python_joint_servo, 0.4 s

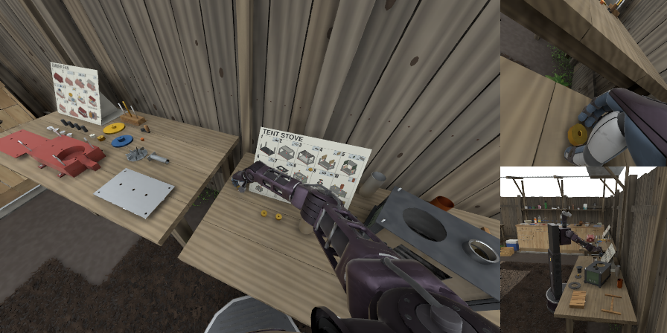R joints 52 20 -66 57 55 -42 0, 610 -63 736, -1 0 -100, 84 55 -1, 38, tips 13 14 105, 18 65 105, 3 65 105, -10 65 102, -23 67 92. Torso joints 651. Base. Head -12 46. Camera 130 -18 1373, 68 -14 -72, -20 -98 0
arm.servo_j([0.900, 0.349, -1.145, 0.998, 0.959, -0.725, -0.001])
arm.gripper.move(0.038)
arm.move_thumb(0.013, 0.014, 0.105)
arm.move_index(0.018, 0.065, 0.105)
arm.move_middle(0.003, 0.065, 0.105)
arm.move_ring(-0.010, 0.065, 0.102)
arm.move_little(-0.023, 0.067, 0.092)
torso.move(0.651)
base.move(0.000, 0.000, 0.000)
head.move(-0.202, 0.801)

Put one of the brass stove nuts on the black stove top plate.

arm.servo_j([0.895, 0.346, -1.145, 0.993, 0.951, -0.712, -0.001])
arm.gripper.move(0.030)
arm.move_thumb(0.013, 0.020, 0.105)
arm.move_index(0.018, 0.059, 0.105)
arm.move_middle(0.003, 0.059, 0.105)
arm.move_ring(-0.010, 0.059, 0.102)
arm.move_little(-0.023, 0.062, 0.092)
